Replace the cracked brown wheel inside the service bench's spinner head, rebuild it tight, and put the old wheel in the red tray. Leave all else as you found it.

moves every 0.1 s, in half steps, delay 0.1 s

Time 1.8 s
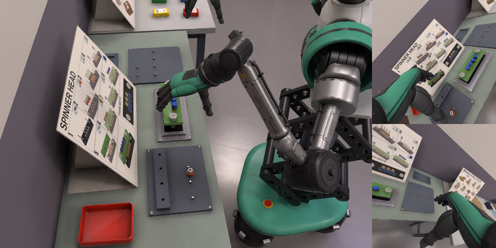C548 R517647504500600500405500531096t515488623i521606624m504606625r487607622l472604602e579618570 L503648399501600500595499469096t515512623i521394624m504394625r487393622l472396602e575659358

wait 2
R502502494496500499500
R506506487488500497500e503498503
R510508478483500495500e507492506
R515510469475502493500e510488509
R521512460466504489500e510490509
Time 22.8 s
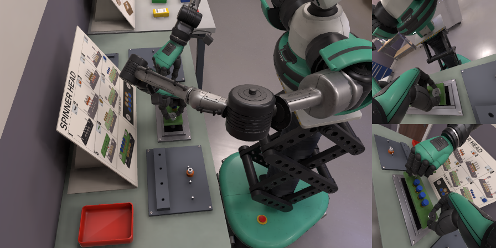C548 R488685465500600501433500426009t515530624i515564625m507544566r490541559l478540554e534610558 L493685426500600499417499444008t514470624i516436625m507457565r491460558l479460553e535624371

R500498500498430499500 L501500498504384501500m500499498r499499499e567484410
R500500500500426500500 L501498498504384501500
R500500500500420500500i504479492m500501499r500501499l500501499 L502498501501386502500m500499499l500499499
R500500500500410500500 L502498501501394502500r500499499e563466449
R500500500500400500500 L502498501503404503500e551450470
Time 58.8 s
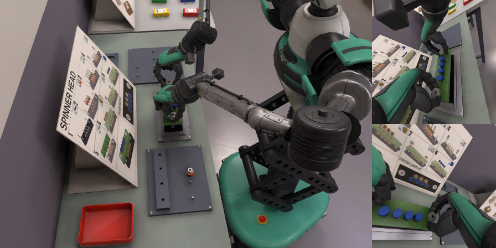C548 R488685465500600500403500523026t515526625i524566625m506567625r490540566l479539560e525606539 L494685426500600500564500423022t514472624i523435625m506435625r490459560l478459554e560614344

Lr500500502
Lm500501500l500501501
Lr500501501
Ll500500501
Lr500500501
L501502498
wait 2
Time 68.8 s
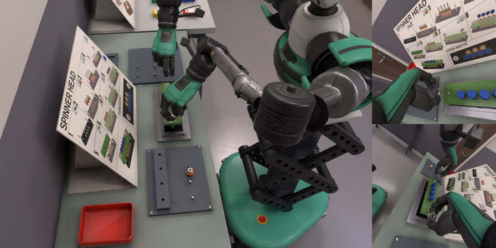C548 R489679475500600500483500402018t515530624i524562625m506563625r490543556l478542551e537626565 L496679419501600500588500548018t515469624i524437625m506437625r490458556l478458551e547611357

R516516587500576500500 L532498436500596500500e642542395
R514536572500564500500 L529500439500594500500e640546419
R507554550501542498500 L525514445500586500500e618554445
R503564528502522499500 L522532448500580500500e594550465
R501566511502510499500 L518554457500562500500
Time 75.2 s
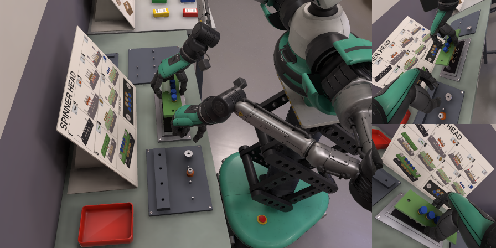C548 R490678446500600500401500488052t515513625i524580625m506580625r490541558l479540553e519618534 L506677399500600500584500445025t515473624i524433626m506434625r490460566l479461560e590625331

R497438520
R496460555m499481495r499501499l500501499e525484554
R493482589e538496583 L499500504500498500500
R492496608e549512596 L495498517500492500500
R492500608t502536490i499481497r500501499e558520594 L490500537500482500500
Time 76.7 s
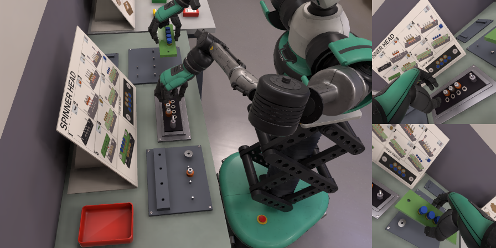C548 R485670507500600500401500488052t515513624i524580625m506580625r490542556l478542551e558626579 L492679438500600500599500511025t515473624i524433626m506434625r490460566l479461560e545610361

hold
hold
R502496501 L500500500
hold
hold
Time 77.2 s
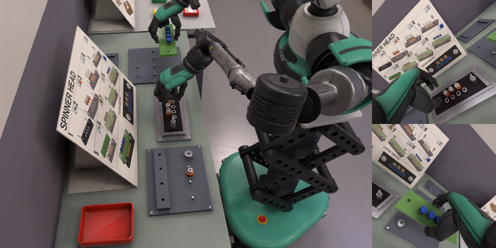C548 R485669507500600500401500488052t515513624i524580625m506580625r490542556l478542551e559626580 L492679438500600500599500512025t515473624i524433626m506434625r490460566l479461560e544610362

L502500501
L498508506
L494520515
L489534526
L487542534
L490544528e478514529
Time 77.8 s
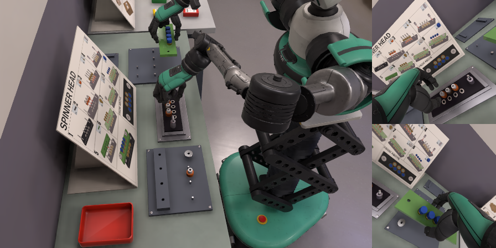C548 R485669507500600500401500488052t515513624i524580625m506580625r490542556l478542551e559626580 L491682440500600500599500512025t515473624i524433626m506434625r490460566l479461560e541612365

L493540517
L498530506
L502526501
L500510500
hold
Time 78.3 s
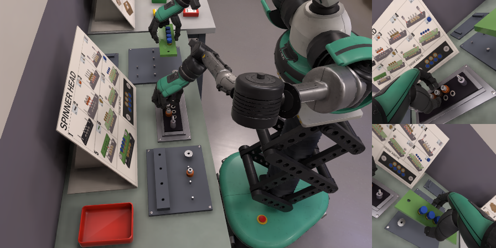C548 R485670507500600500401500488052t515513624i524580625m506580625r490542556l478542551e559625580 L489693445500600499599500512025t515473624i524433626m506434625r490460566l479461560e537616370

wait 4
L500498500
hold
hold
hold
Lt500495500i500506500m500505500
hold
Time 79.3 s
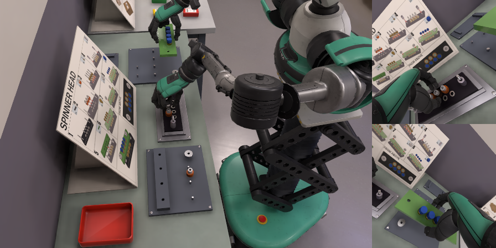C548 R485669507500600500401500488052t515513624i524580625m506580625r490542556l478542551e559625580 L489693445500600500599500512025t515473624i524433626m506434625r490460566l479461560e537616370

Li500506500m500505500
Lt500496500i500506500m500505500
Li500506500m500505500
Lt500496500i500507500m500505500
Lt500496500i500507499m500505500
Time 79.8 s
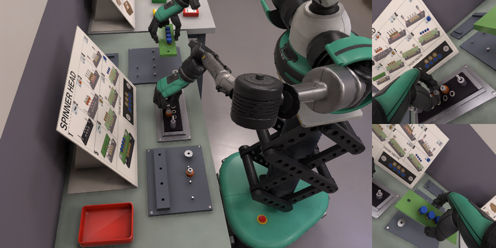C548 R485669507500600500401500488052t515513624i524580625m506580625r490542556l478542551e559625580 L489693445500600500599500512010t515467624i524443626m506442625r490460566l479461560e537616370

Lt500499500i500503499m500501499
Lt501495498i499504498m500503498l500500499
Lt501489496i498505498m500505497r500500497l500500497
Lt502486495i498507497m500507497l501500497
Lt501487496r500500497
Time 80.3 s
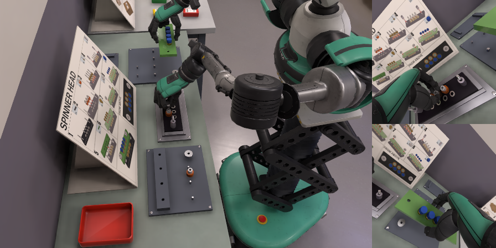C548 R485669507500600500401500488052t515513624i524580625m506580625r490542556l478542551e559625580 L489693445500600500599500512005t515465624i524446626m506444625r490460565l478461558e537616370

L500492500i498508497r500500497l501499498
L500480500m499507497l501500498
L501462498r500500497l500500498
L503444497r500500497l500500498
L504434478
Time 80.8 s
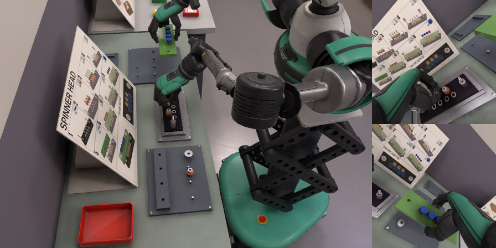C548 R485669507500600500401500488052t515513624i524580625m506580625r490542556l478542551e559625580 L489690445500600500599500512004t515464624i524447625m506444625r490460561l479460555e538614370

L507438450i498506498r500499497l500499498e540470451
L510456422e553480431
L514480400e566500416
L513492388r499499499l500499499e578510411
L514500384
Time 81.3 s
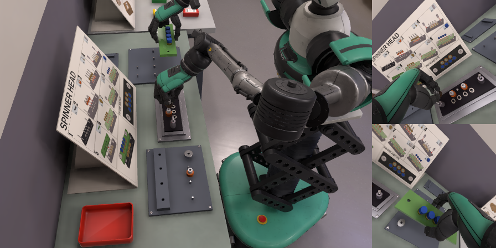C548 R485669507500600500401500488052t515513624i524580625m506580625r490542556l478542551e559625580 L491677430500600500599500512003t516464624i524447626m506444625r491459557l479459552e549610356

L516498386
L516500386r500498499
L514498386
L514500386
L515508390
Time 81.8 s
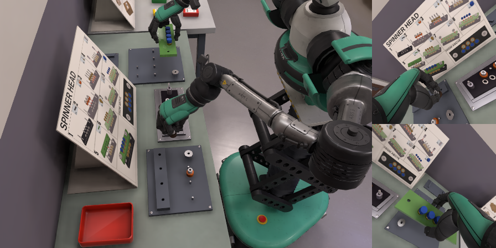C548 R485670507500600500401500488052t515513624i524580625m506580625r490542556l478542551e559625580 L494677403500600500599500512003t516464624i524447626m506444625r490457556l478458551e573618336

L515522398
L512542416
L507562442
L504570468498500499500
L503564488
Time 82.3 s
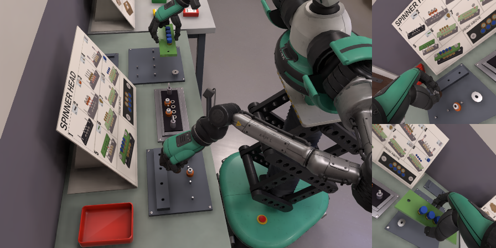C548 R485669507500600500401500488052t515513624i524580625m506580625r490542556l478542551e559625580 L498683378500600501599500512003t516464624i524447626m506444625r490457556l478458551e592627330

L501548496
L500530500t499488496e494498498
L502516501e494494500
hold
hold
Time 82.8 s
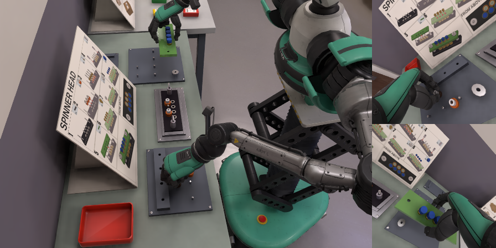C548 R485669507500600500401500488052t515513624i524580625m506580625r490542556l478542551e559625580 L498696375500600500599500512003t515464624i524447626m506444625r490457556l478458551e591628330

hold
hold
Lt500494498i499503499m500504498
Lt501500500i500501500m500501500
L500500500t500501500i500499500m500499500
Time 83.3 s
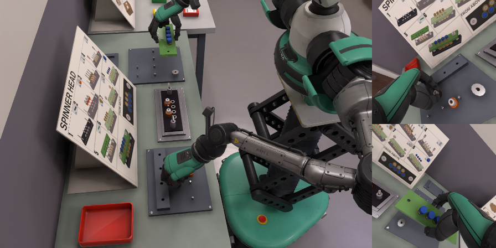C548 R485669507500600500401500488052t515513624i524580625m506580625r490542556l478542551e559625580 L498696375500600500599500512004t515465624i524447626m506444625r490457556l478458551e591628330

Lt500501500i500498500m500498500
Lt500501500i500498500m500497500
Lt500502500i500497500m500497500
Lt500509500i501487499m500490500r500502504l500501501
Lt500508500i500489499r500501503l501502505
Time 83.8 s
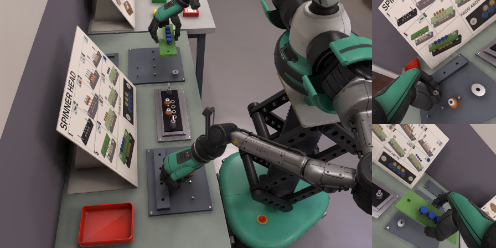C548 R485669507500600500401500488052t515513624i524580625m506580625r490542556l478542551e559625580 L498697375500600500599500512011t515468624i524443626m506440625r490457556l478458551e591628330

Lt500504500m500495500r500502507l500501504
Lr500500504l500501503
L500488500r500500504l500500502
L500472500r500500502
L514462510r500500502l500500502
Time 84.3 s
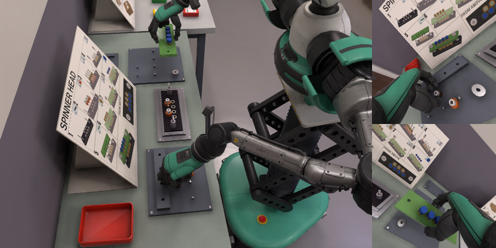C548 R485669507500600500401500488052t515513624i524580625m506580625r490542556l478542551e559625580 L498695375500600500599500512025t515473624i524433625m506433625r490459563l478460556e591628330

L533460530
L544470539r500501501l500500502
L540484536r500501501
L529496524r500501501l501500501
hold
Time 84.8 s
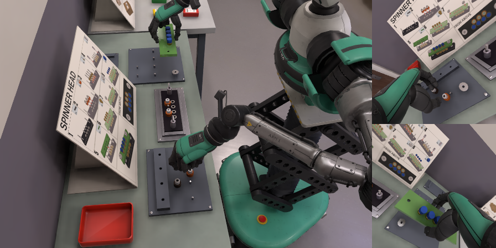C548 R485669507500600500401500488052t515513624i524580625m506580625r490542556l478542551e559625580 L505688382500600500599500512025t515473624i524433625m506433625r490459565l478460559e595629330

Ll501501501
L500500500
hold
hold
L502510501
L501520502
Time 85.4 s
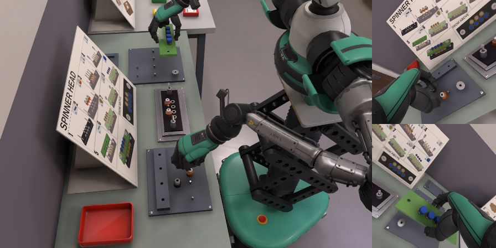C548 R485669507500600500401500488052t515513624i524580625m506580625r490542556l478542551e559625580 L507688384500600500599500512025t515473624i524433625m506433625r490460566l479461560e595629330

L501528502
L501530502
L502526501
Rt501536490m500482496 L502520501
hold
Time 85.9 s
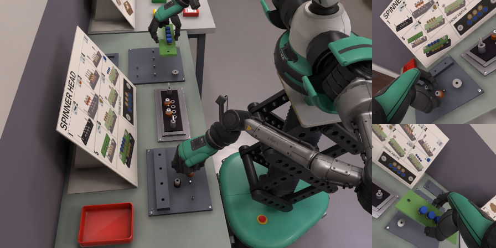C548 R485669507500600500401500488052t515513624i524580625m506580625r490542556l478542551e559625580 L507694384500600500599500512025t515473624i524433625m506433625r490460566l479461560e594630330

hold
L500500500
hold
Rt505536491m499480495 Lt500498500i500501500m500503500
Lt500496500i500504500m500505500
